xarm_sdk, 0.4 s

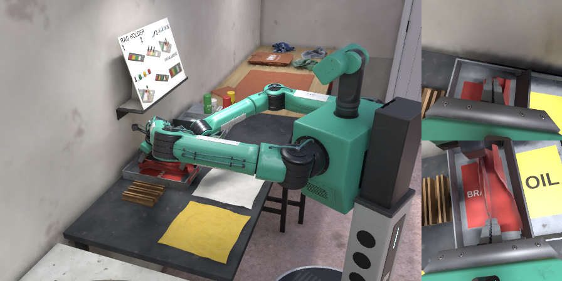R 633 255 54, 41 20 -89, 44 -90 0, 3. L 811 345 53, 46 23 -86, 44 -90 0, 3. Base. Camera -491 1102 922, 65 -59 -47, -68 -73 -3
right.set_servo_cartesian([633.0, 255.0, 54.0, -179.8, -27.2, 25.9])
right.set_gripper_position(19)
left.set_servo_cartesian([811.2, 344.6, 53.5, 179.9, -31.1, 26.3])
left.set_gripper_position(21)
base.move(0.0, 0.0, 0.0)

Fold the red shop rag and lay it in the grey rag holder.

right.set_servo_cartesian([621.7, 277.1, 41.5, -179.8, -27.1, 25.8])
right.set_gripper_position(34)
left.set_servo_cartesian([801.1, 366.9, 41.6, 179.8, -28.5, 26.3])
left.set_gripper_position(31)
base.move(0.1, -0.1, 0.0)
